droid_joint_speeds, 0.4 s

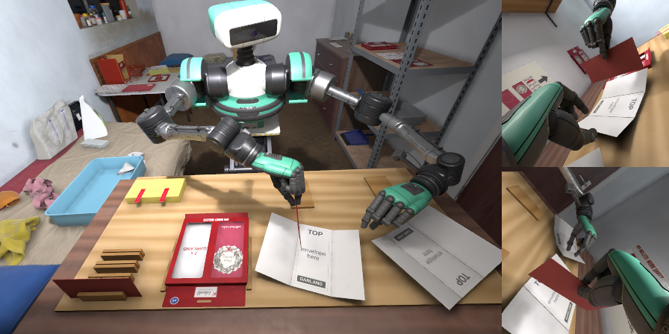R joints 93 17 -70 74 93 -47 -40, 636 113 155, 36 28 -89, 8 94 32, 0, tips 15 42 124, 16 53 126, 7 45 63, -10 43 56, -22 42 51. L joints 83 52 -66 53 147 -67 -83, 663 291 94, 25 -52 -82, -36 74 -58, 16, tips 15 -25 125, 15 -69 125, 7 -43 74, -10 -40 66, -22 -39 59. Torso joints 173. Base. Camera 1010 29 542, -80 -3 -60, 0 100 -5

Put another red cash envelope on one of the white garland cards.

[-0.36, -0.39, 0.26, -0.60, 0.21, 0.50, -0.31, 1.00, 0.000, 0.000, 0.000, 0.000, 0.000, 0.000, 0.000, 0.000, 0.000, 0.000, 0.000, 0.000, 0.000, 0.000, 0.000, 0.00, 0.01, 0.00, 0.01, 0.00, 0.00, 0.00, 0.84, 0.000, 0.000, 0.000, 0.000, 0.000, 0.000, 0.000, 0.000, 0.000, 0.000, 0.000, 0.000, 0.000, 0.000, 0.000, 0.000, 0.000, 0.000, 0.000]
